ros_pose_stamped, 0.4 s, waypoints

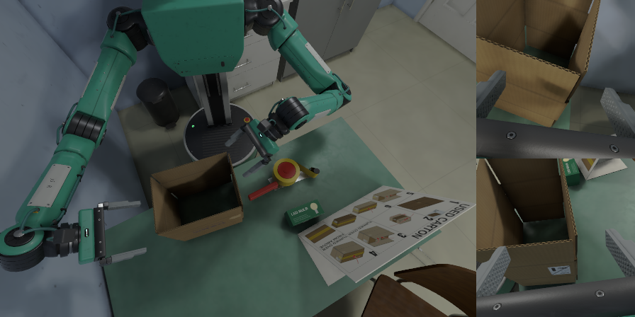R 762 -191 1097, -16 81 -57, 98 20 1, 110. L 581 85 1049, 30 -78 -55, -93 -36 0, 110. Base. Camera 860 71 1658, -41 2 -91, 11 99 -3
right_pose: {position: {x: 0.7619, y: -0.1910, z: 1.0973}, orientation: {x: -0.560, y: -0.687, z: -0.297, w: 0.355}}
right_gripper: {position: 0.1100}
left_pose: {position: {x: 0.5812, y: 0.0846, z: 1.0491}, orientation: {x: 0.727, y: -0.497, z: 0.391, w: 0.268}}
left_gripper: {position: 0.1096}
base: {forward: 0.0000, left: 0.0000, turn_left: 0.000}

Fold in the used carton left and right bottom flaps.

right_pose: {position: {x: 0.7634, y: -0.2021, z: 1.0470}, orientation: {x: -0.557, y: -0.682, z: -0.302, w: 0.364}}
left_pose: {position: {x: 0.5812, y: 0.0856, z: 1.0489}, orientation: {x: 0.727, y: -0.497, z: 0.391, w: 0.268}}
